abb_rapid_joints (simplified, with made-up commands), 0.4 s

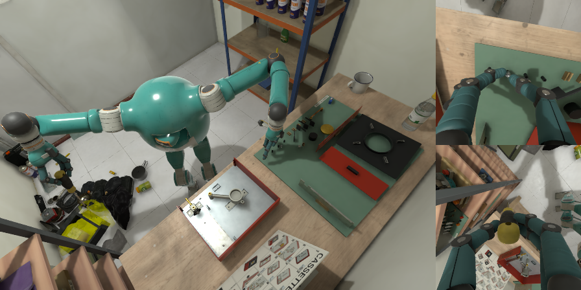R joints 144 112 -72 119 -65 109 56, 362 -370 299, 34 -2 -94, -91 23 -34, 22, tips 0 -21 144, 12 17 146, -12 20 146. L joints 129 136 -103 131 -79 91 147, 279 457 60, 0 -2 -100, -59 81 -2, 35, tips 0 9 145, 12 -11 147, -12 -74 147. Torso joints 410. Base. Camera 820 223 972, -56 -1 -83, 17 98 -13
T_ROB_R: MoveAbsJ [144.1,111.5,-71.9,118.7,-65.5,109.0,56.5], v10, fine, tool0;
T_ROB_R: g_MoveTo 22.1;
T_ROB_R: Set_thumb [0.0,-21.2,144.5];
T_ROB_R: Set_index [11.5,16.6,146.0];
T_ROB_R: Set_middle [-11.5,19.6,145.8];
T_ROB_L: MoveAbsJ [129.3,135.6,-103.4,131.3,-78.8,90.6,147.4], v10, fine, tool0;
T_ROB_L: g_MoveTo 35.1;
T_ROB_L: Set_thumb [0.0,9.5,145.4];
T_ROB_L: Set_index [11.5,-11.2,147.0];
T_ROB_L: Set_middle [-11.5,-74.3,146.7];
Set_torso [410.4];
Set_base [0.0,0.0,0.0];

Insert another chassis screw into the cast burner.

T_ROB_R: MoveAbsJ [143.9,111.6,-72.1,118.8,-65.6,108.8,56.4], v10, fine, tool0;
T_ROB_R: g_MoveTo 7.7;
T_ROB_R: Set_thumb [0.0,14.1,125.4];
T_ROB_R: Set_index [11.5,-15.0,128.4];
T_ROB_R: Set_middle [-11.5,-13.1,128.1];
T_ROB_L: MoveAbsJ [133.2,127.0,-101.9,129.7,-75.0,92.8,141.7], v150, fine, tool0;
T_ROB_L: g_MoveTo 33.0;
T_ROB_L: Set_thumb [0.0,8.6,145.2];
T_ROB_L: Set_index [11.5,-9.3,147.0];
T_ROB_L: Set_middle [-11.5,-73.6,146.1];
Set_torso [411.2];
Set_base [0.1,0.0,0.0];
